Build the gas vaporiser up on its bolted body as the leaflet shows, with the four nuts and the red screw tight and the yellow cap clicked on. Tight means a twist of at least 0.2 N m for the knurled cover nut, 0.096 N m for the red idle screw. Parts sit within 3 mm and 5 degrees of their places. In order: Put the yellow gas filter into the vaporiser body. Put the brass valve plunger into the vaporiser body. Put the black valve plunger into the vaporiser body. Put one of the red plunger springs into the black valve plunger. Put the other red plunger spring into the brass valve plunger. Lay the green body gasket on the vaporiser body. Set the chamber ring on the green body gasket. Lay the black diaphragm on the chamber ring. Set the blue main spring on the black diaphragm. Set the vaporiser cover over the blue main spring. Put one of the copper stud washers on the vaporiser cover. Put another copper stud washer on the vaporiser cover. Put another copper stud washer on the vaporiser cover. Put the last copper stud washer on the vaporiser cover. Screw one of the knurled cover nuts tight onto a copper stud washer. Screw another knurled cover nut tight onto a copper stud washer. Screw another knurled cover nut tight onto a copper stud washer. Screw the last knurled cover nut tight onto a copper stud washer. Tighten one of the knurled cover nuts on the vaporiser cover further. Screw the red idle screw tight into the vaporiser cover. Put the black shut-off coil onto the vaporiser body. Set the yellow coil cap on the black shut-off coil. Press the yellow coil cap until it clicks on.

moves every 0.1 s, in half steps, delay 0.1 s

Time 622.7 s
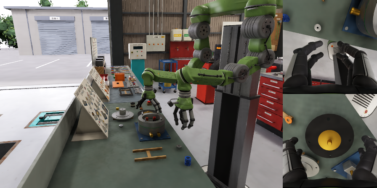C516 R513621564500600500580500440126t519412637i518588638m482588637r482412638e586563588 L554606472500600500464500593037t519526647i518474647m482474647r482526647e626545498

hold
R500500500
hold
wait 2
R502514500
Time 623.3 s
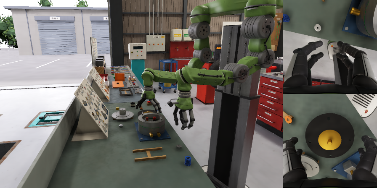C516 R513621564500600500580500440126t519412637i518588638m482588637r482412638e586563588 L553606472500600500464500593037t519526647i518474647m482474647r482526647e626545498

R500530500
R500532500
R500522500500498500500
R502512502
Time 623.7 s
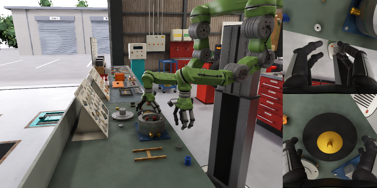C516 R512626564500600500580500440126t519412637i518588638m482588637r482412638e586564588 L554606472500600500464500593037t519526647i518474647m482474647r482526647e626545498

hold
hold
hold
Rt500501501i500499501m500498501r500503502
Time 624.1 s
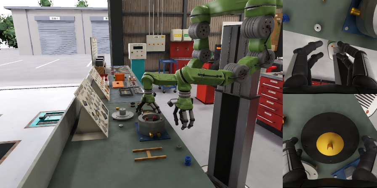C516 R512628564500600500581500441126t519412637i518588638m482588637r482412638e586564588 L553606472500600500464500593037t519526647i518474647m482474647r482526647e626545498

R502500500t500503503i500497503m500496503r500505504
hold
Rt500504503i500495503m500497502r500505503
Rt500505503i500494504m500496503r500507504
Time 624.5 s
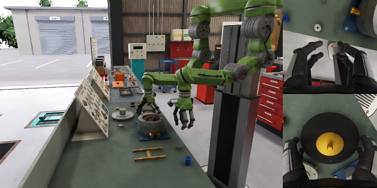C516 R513628564500600500581500441126t519415640i518585640m482585640r482416641e586564588 L553606472500600500464500593037t519526647i518474647m482474647r482526647e626545498

Rt500505503i500494504m500496503r500507504
Rt500504502i500498501m500496503r500501500
Rt500503502i500500499m500495503
Rt500500501m500494503r500499499
Rt500499499i500497501m500497501r500502501
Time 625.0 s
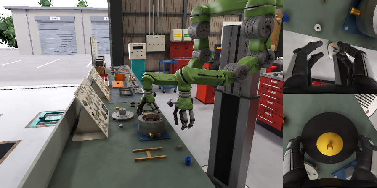C516 R513628564500600500581500441126t519420644i518581642m482580644r482419643e586564588 L554606472500600500464500593037t519526647i518474647m482474647r482526647e626545498

Rt500503501i500491504m500493503r500508504
Rt500506502i500490505m500491503r500510504
R502496502
R502486502i500492504
R500472502
R500448500m500491504
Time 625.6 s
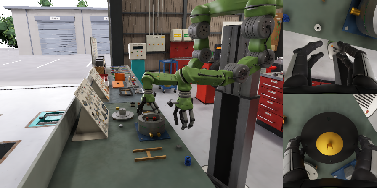C516 R513627564501600500581500441126t519420643i518580643m482580643r482420643e586564588 L553606472500600500464500593037t519526647i518474647m482474647r482526647e626545498

R502428498r500509504
R502410498
R502400491
R502402471
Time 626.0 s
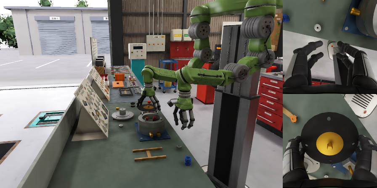C516 R513614564500600500581500441126t519420643i518581643m482580643r482420643e586561588 L553606472500600500464500593037t519526647i518474647m482474647r482526647e626545498

R501414445
R504444420e468468472
R505470401e468478463
R506490395e469488459
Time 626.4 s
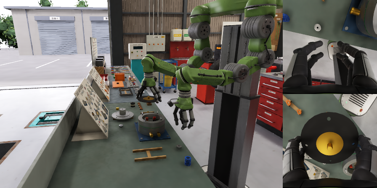C516 R513597554500600500581500441126t519420643i518581643m482580643r482420643e581555584 L554606472500600500464500593037t519526647i518474647m482474647r482526647e626544498

R505496393
R507498393498502500500
R507496393
R508498394t499506502i500492503
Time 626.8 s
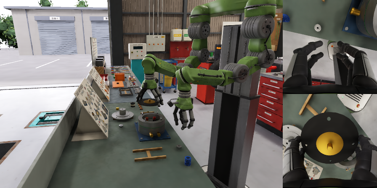C516 R514596532500600501580500440126t519420643i518581643m482580643r482420643e575552574 L553606472500600500464500593037t519526647i518474647m482474647r482526647e626545498

R506498395
R506502397
R506504405
R503516434
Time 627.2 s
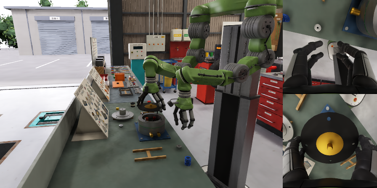C516 R515597510501600501580500440126t519420643i518581643m482580643r482420643e569550562 L554606472500600500464500593037t519526647i518474647m482474647r482526647e626545498

R502524467
R502520491
R502506500
hold
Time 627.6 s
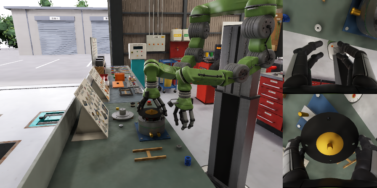C516 R515601500501600501580500440126t519420643i518581643m482580643r482420643e567549556 L554606471500600500464500593037t519526647i518474647m482474647r482526647e626545498

hold
hold
hold
R501502504
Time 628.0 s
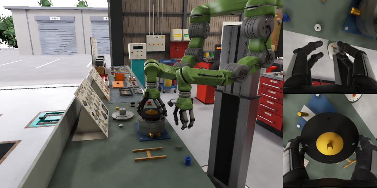C516 R515601501500600500580500440126t519420643i518581643m482580643r482420643e567549557 L554606472500600500464500593037t519526647i518474647m482474647r482526647e626545498

R501504504500498500500i500493503
R501506504
R502504502
R502508502
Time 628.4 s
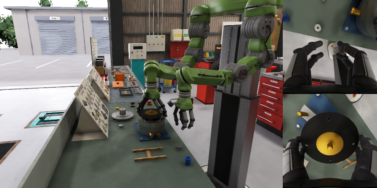C516 R515602501500600500581500441126t519420643i518581643m482580643r482420643e567549557 L554606472500600500464500593037t519526647i518474647m482474647r482526647e626545498

R502510502
R500512502
R500510502
R500508500
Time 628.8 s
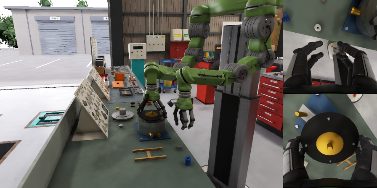C516 R515604501500600500580500441126t519420643i518581643m482580643r482420643e568550557 L554606472500600500464500593037t519526647i518474647m482474647r482526647e626545498

R500504500
R502502502
R507500503
R503500504
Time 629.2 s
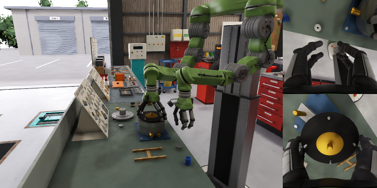C516 R515606501500600500581500441126t519420643i518581643m482580643r482420643e567550557 L554606472500600500464500593037t519526647i518474647m482474647r482526647e626545498

R497500505
R498500500
R504500497
R504502499
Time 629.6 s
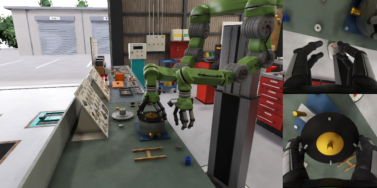C516 R515606501500600500581500441126t519420643i518581643m482580643r482420643e567551557 L554606472500600500464500593037t519526647i518474647m482474647r482526647e626545498

R503506504
hold
hold
Rt500506503m500490504r500508503 L502498502
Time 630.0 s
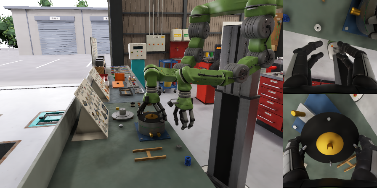C516 R515608501500600500581500441126t519420643i518581643m482580643r482420643e568551557 L554606472500600500464500593037t519526647i518474647m482474647r482526647e626545498

hold
hold
hold
hold
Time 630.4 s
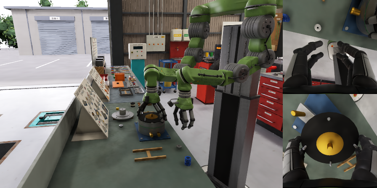C516 R515607501500600500581500441126t519420643i518581643m482580643r482420643e568551557 L554606472500600500464500593037t519526647i518474647m482474647r482526647e626545498

hold
R503498504
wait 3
Rt500503501i500496501m500495502r500504501 L502504467
Rt500501500i500500501m500500501r500500501 L502510430500502500500
Rt500499499i500501499m500501499r500499499 L503516404
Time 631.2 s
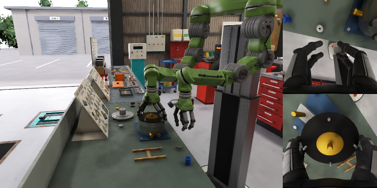C516 R515607501500600500581500441126t519420643i518581642m482581643r482420643e568551557 L554606467500600500464500593037t519526647i518474647m482474647r482526647e626545498

R500498500500498500500t500498499i500501499m500501499r500499499 L504518395500502502500
Rt500497498i500502498m500502498r500498498 L505516391498502502500
R502492502t500497498i500503498m500503498r500497498 L504516389
R503464505t500494496i500505496m500506496r500494496 L503518393498502500500
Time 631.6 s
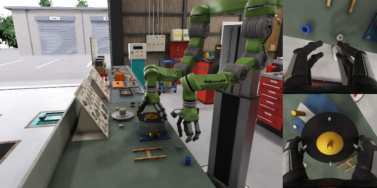C516 R515607501500600500581500441126t519417641i518583641m482583641r482418641e568551557 L554610445500600501466499594037t519526647i518474647m482474647r482526647e620544489

R505438515500502500500i500504497 L503520402
R513450553m500503498 L502524430498502500500
R522480589 L502528461
R523502614 L503518485
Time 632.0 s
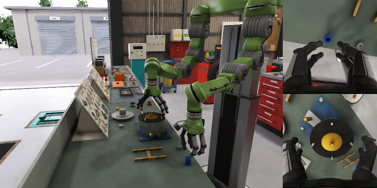C516 R516599507500600500581500441126t519412638i518588638m482588638r482413638e569550560 L554616427501600501467499594037t519526647i518474647m482474647r482526647e614541477

R512506620 L502504500
R493510618
R476512613
R459514604
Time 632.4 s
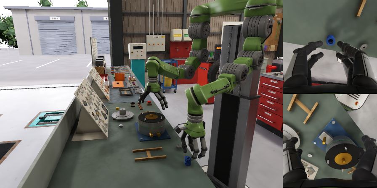C516 R517600531500600499581499441126t519412638i518588638m482588638r482412638e577555574 L555617426500600500467500594037t519526647i518474647m482474647r482526647e613542475

R452518595
R460524573
R475526550
R489518525
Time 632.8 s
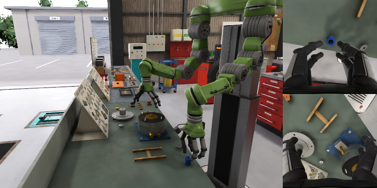C516 R509604548501600499581499441126t519412638i518588638m482588638r482412638e577557581 L554617426500600500467500594037t519526647i518474647m482474647r482526647e613542475

hold
R502498502
hold
L502502502
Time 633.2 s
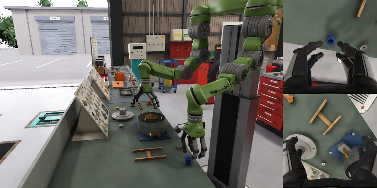C516 R508606550500600500581500441126t519412638i518588638m482588638r482412638e577557581 L554617426500600500467500594037t519526647i518474647m482474647r482526647e613542476

L501514504
L501528506
L501530504
L503524504
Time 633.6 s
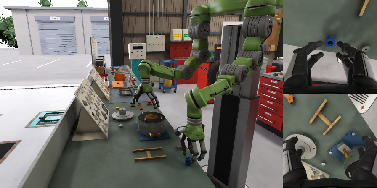C516 R508606550500600500581500441126t519412638i518588638m482588638r482412638e577557581 L555621427501600500467500594037t519526647i518474647m482474647r482526647e612543475

L502512502
hold
hold
hold
Rt499506504i500496503m500493504r500504503 Lt500495500i500505500m500505500r500495500
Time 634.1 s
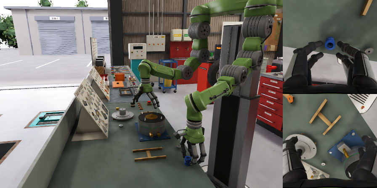C516 R508606550500600500581500441126t519412638i518588638m482588638r482412638e577557581 L555624427500600500467500594037t519526647i518474647m482474647r482526647e612544475

Rt499512508i500490507m500487508r500510507
Rt500512507i500489507m500487507r500511507 Lt500495500i500505500m500505500r500495500
Rt500510505i500488506m500488505r500512506 Lt500495500i500505500m500505500r500495500
Rt500507502i500488503m500489502r500512503 Lt500495500i500505500m500505500r500495500
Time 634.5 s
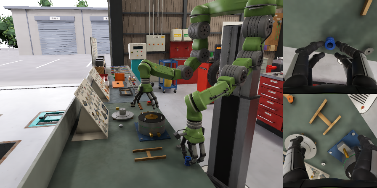C516 R508606550500600500581500441126t518424645i518578644m482576645r482422644e577557581 L555624427500600500467500594026t519521647i518479647m482479647r482521647e612544475

Rt500505501i500490502m500490501r500510502 Lt500495500i500505500m500505500r500495500
Rt500504500i500489501m500488500r500511501 Lt500500499i500501500m500505500r500495500
Rt500505500i500488500m500488500r500512500 Lt500500499m500505500r500495500
Rt500507500i500488500m500488500r500512500 Lm500505500r500494500
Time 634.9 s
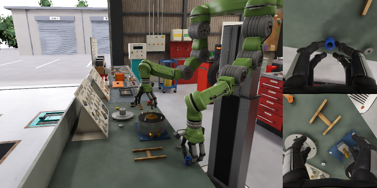C516 R508606550500600500581500441117t518431647i518564647m482561647r482436647e577557581 L555624427500600500467500594023t519519647i518480647m482485647r482515647e612544475

Rt500510500i500489500m500488500r500511500 Lm500505500r500494500
Rt500509500i500488500m500488500r500512500 Lm500505500r500494500
Rt500509500i500488500m500488500r500512500 Lm500506500r500494500
Rt500508500i500488500m500488500r500512500 Lm500506500r500495500
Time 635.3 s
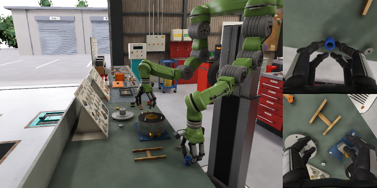C516 R508606550500600500581500441090t518443647i518549647m482546647r482451647e577557581 L555624427500600500467500594023t519519647i518480647m482491647r482508647e612544475

Rt500509500i500488500m500488500r500512500 Lt500498499i500506498m500503498r500497498
Rt500510500i500488500m500488500r500512500 Lt500494498i500511496m500507495r500492495
Rt500510500i500489500m500495500r500511500 Lt500491497i500515494m500511493r500488493
Rt500510500i500495500m500495500r500505500 Lt500490496i500514495m500511494r500488494
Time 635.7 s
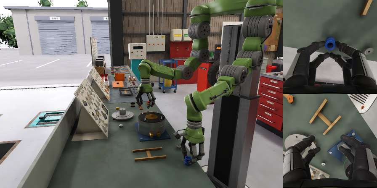C516 R508606550500600500581500441063t518455647i518534647m482532647r482466647e577557581 L555624427500600500467500594021t519519646i518482646m482493646r482505646e612544475

Rt500511500i500496500r500504500 Lt500490497i500513496m500511495
Ri500499500m500499500r500501500
Rt500503499i500492499m500493499r500508499
Rt500502500i500499500m500499500r500501500 Lt500491497
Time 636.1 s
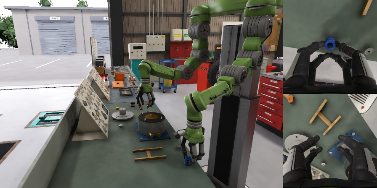C516 R508606550500600500581500441047t518467647i518530647m482529647r482470647e577557581 L555624427500600500467500594020t519518646i518482647m482494645r482505645e612544475

Rt500503500i500498500m500498500r500502500
Rt500507499i500494499m500495499r500506499 L499486506
Rt500501500i500501500m500502500r500499500 L497464515
Rt500501500i500503500r500497500 L485448536498502500500
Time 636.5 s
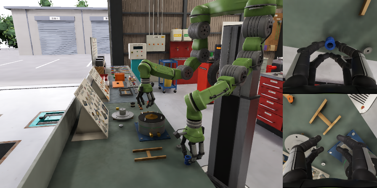C516 R508606550500600500581500441037t518472646i518524646m482525646r482476646e577557581 L554622428500600500467500594020t519518646i518482647m482494645r482505645e612544476

L471448569
L459454592500502500500
L455458601
L453458601502502500500
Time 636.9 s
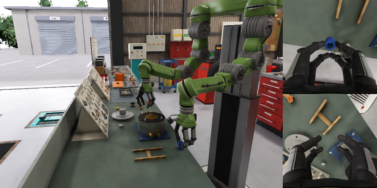C516 R508606550500600500581500441041t518471646i518528646m482528646r482472646e577557581 L548612442500600499468501595020t519518646i518482647m482494645r482505645e613543483

L455458601
L455458601
L457460600502502500500
L457460600
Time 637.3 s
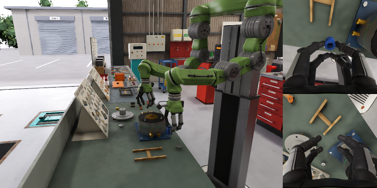C516 R508606550500600500581500441041t518471646i518528646m482528646r482472646e577557581 L538604462500600499469501595020t519518646i518482647m482494645r482505645e611541490

L457460600500502500500
L455458601
L454458599502502500500
L456460598
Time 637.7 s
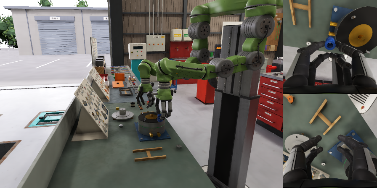C516 R508606550500600500581500441041t518471646i518528646m482529646r482472646e577557581 L528596483500600499470501595020t519518646i518482647m482494645r482505645e605537498

L456464598502502502500
L467486580500502502500
L481514547
L495528517
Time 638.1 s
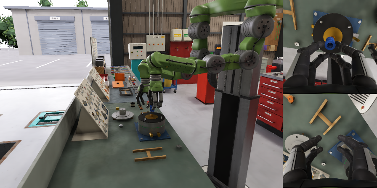C516 R507606550500600500581500441041t518471646i518528646m482529646r482472646e577557581 L520591501500600499472501596020t519518646i518482647m482494645r482505645e598533504

hold
L504502499
L504498499
hold
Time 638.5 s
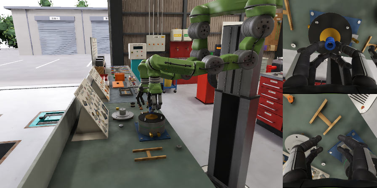C516 R508606550500600500581500441041t518471646i518528646m482529646r482472646e577557581 L519594502500600500472500596020t519518646i518482647m482494645r482505645e597534505

hold
hold
hold
L504500497
hold
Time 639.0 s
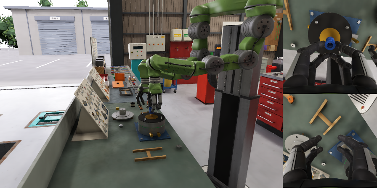C516 R508606550500600500581500441041t518471646i518528646m482529646r482472646e577557581 L519594502500600500472500596020t519518646i518482647m482494645r482505645e597535505

hold
hold
L502500500t500495499i500507498m500506498r500494498
L502504500t500500501i500501500m500501500r500499500
L504506499t500501500i500499500m500499500r500501500
